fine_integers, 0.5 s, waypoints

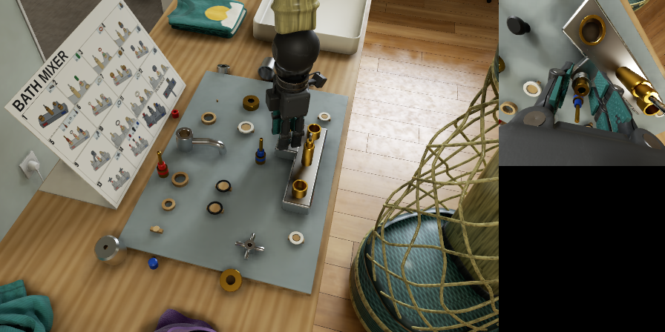R 568 -161 79, 0 0 -100, 3 100 0, 38. Camera 845 462 797, -18 -60 -78, -96 29 0
56844,-16124,7850,520,31385,-30,3782

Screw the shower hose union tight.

56881,-16179,7826,815,31382,-14,0
